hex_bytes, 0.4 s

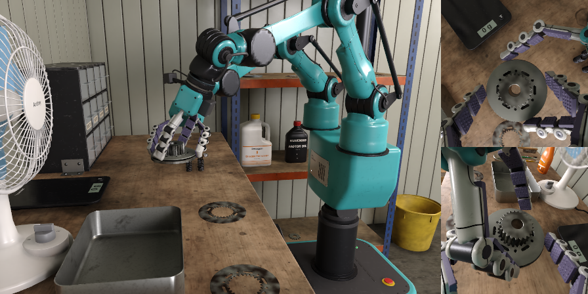R -112 233 796, -17 53 -83, -98 0 20, 106. L -118 225 795, -43 89 15, 33 0 94, 103. Camera 344, 0 27 96, 100 1 0

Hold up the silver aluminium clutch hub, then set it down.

80080080080080080030A7F07FE820800800800321
